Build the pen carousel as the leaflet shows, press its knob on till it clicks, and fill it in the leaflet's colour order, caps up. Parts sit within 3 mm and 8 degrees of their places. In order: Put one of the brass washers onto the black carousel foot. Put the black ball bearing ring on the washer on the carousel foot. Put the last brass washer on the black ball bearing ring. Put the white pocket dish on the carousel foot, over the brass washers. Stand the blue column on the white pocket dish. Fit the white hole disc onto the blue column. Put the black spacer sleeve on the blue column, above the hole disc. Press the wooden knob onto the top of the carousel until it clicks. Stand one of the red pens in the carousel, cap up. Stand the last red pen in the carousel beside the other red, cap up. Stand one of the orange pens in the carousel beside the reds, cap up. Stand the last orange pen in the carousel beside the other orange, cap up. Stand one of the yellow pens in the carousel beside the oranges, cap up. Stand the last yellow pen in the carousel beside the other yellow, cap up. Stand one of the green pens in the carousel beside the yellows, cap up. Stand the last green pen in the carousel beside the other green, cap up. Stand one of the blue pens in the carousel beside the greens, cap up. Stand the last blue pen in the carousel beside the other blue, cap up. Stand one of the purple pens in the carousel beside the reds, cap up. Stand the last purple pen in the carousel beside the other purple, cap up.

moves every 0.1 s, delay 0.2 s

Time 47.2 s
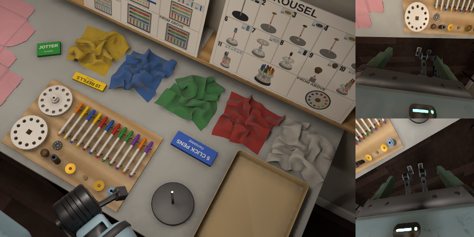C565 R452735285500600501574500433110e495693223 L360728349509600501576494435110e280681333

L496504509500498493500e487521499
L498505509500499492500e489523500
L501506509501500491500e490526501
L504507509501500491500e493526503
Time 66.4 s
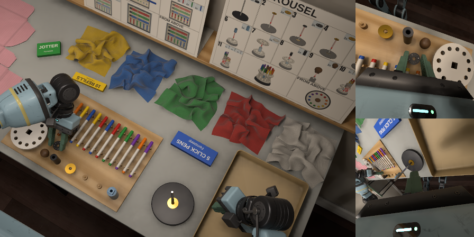C565 R525750299454586523562550439000e533717213 L399786356475579444409501541031e357728337

L499494500500500500490
L501487500501499500500
L508480497501495500500
L516478492500489501500
L527479486499482500500e499492500
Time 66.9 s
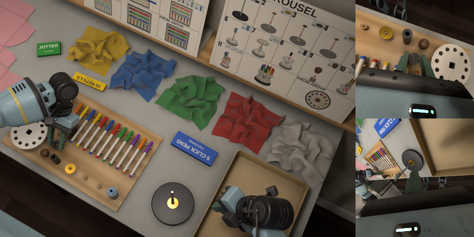C565 R525750299454586523562550439000e533717213 L399783356475579444409500541031e356727337

L536482482500476500500e498493500
L539484481500473500500e496495500
L540484481500473499500e495496500
L540484481500473499500e494496500
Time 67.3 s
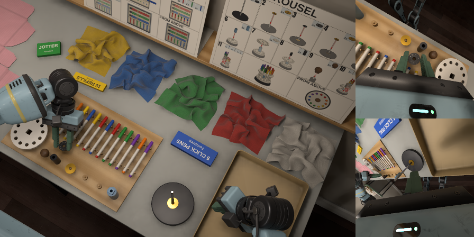C565 R525750299454586523562550439000e533717213 L410775351490579440401500516031e356724337

L540484481500473500500e495496500
L540484481500473500500e495496500
L541483481500473499500e496494500
L541483481500472499500e497492500
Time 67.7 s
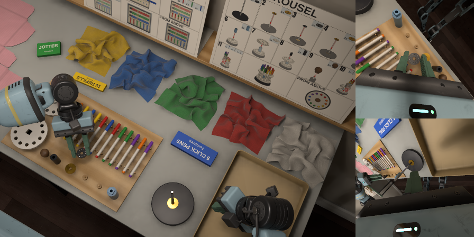C565 R525750299454586523561550439000e533717213 L428768343514579440403500476031e354722337

L540484481500472499500e498491500
L540484481500473499500
L540484482501473500500
L541484482501472500500
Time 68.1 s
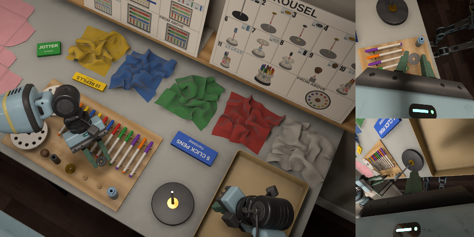C565 R525750299454586523562550439000e533717213 L446760334537579451420500439031e353719337

L540484482500473499500e514479499
L539484482500473499500
L540483482500473500500
L539486482500473500500
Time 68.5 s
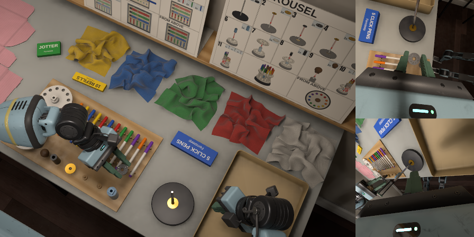C565 R525750299454586523562550439000e533716213 L463753327553579470451500413031e357712337

L540484482501473500500e538470490
L541489481501476500500e544472486
L541494481500480500500e546478483
L535499484500486499500e540486484
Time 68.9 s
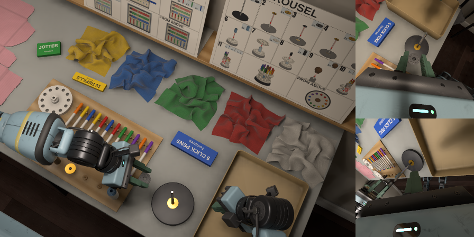C565 R525750299454586523562550439000e533716213 L481746319561579493489500401031e372701335

L526504488500492500500
L514503494
hold
L500500500500500499500
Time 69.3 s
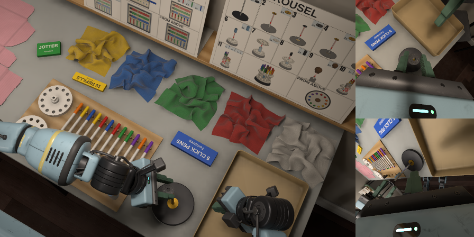C565 R525750299454586523562550439000e533717213 L496745312561579506510500400031e389694328

hold
hold
hold
hold
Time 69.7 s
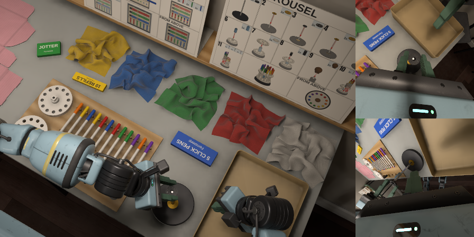C565 R525750299454586523562550439000e533717213 L497746311561579507511500401031e390695328

L500500501
L500501501
L500503501
L500506501
L500507500
L500506500
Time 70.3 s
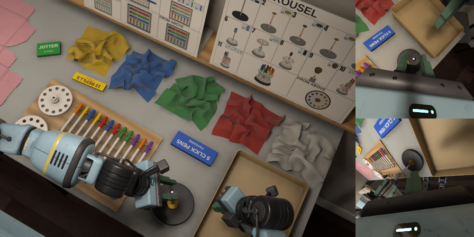C565 R525750299454586523562550439000e533717213 L497746312561579507511500401031e390695328

L500504500
hold
hold
hold
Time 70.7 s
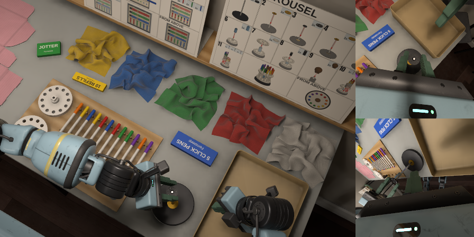C565 R525750299454586523562550439000e533717213 L497749312562578507511500401031e390696328

L500505500
L500512500
L500522500
L500530500e503512502
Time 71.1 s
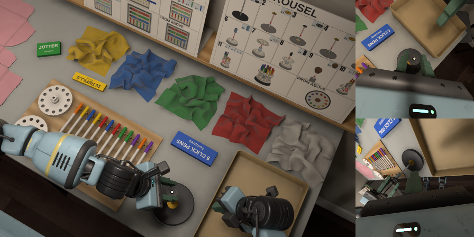C565 R525750299454586523562550439000e533717213 L497750312561579507511500401031e390697328

L499536499e504515502
L500537499e504517502
L500538500e505520502
Re500497500 L500537500e505521502
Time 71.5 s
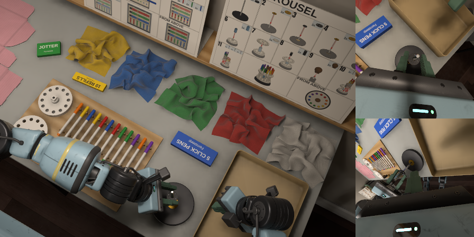C565 R525750299454586523562550439000e533716213 L497764312561579507511501401031e392702329

L500531499e503518501
L500523499
L500517499
L500510499
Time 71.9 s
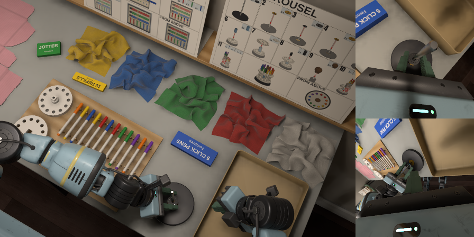C565 R525750299454586523562550439000e533716213 L497778312561579507511500401031e394710330

L500504499
hold
hold
L500501499499500500511
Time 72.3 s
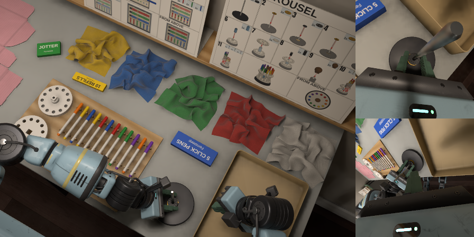C565 R525750299454586523562550439000e533716213 L497782312561579507511501401031e395714330

hold
L500500500
L500499501
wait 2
L496494500
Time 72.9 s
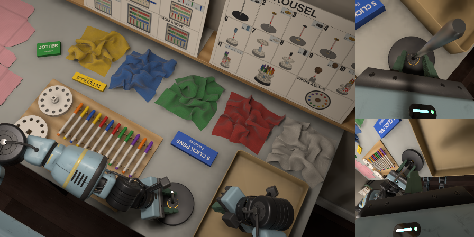C565 R525750299454586523562550439000e533716213 L497782312561579507511500401042e395714330

L492487500
L486478500
L479472501500501500504e479478506
L470472505
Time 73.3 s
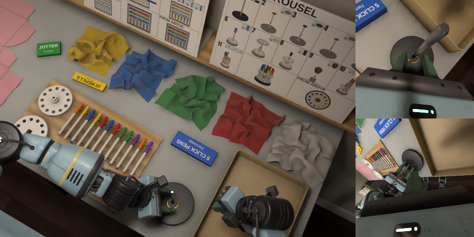C565 R525750299454586523562550439000e533716213 L495778311561579507511500401042e393712330

L462476510500502500500
L456481515500503501500
L452485518500504501500
L450493518500504500500e445496504
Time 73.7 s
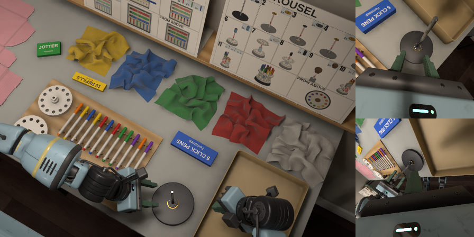C565 R525750299454586523561550439000e533716213 L481767314562578505508500400046e379704334

L449501518500503500500e444501501
L449508518500503500500e444507498
L450513518500504501500
L450516518500504501500
